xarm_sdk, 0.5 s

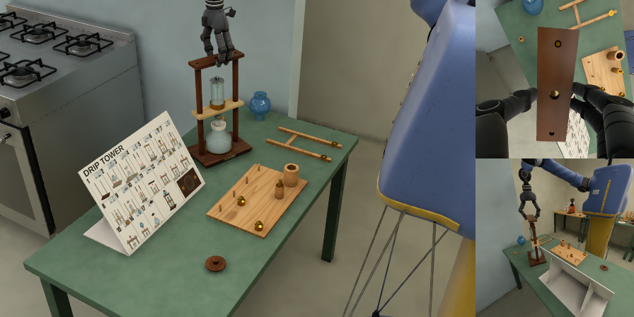R 854 -267 406, -1 0 -100, -89 45 1, 52, tips 0 -39 176, 15 36 178, -15 36 178. Base. Camera 11 1191 1136, 38 -73 -57, -89 -46 0
arm.set_servo_cartesian([854.2, -266.7, 405.7, 179.6, -0.2, -116.8])
arm.set_gripper_position(291)
arm.move_thumb(0.0, -38.7, 176.2)
arm.move_index(15.2, 36.0, 178.1)
arm.move_middle(-15.2, 35.8, 177.9)
base.move(0.0, 0.0, 0.0)

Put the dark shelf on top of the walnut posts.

arm.set_servo_cartesian([853.5, -266.2, 393.9, 179.6, -0.9, -116.8])
arm.set_gripper_position(209)
arm.move_thumb(0.0, -19.2, 171.2)
arm.move_index(15.2, 20.1, 174.8)
arm.move_middle(-15.2, 20.0, 173.9)
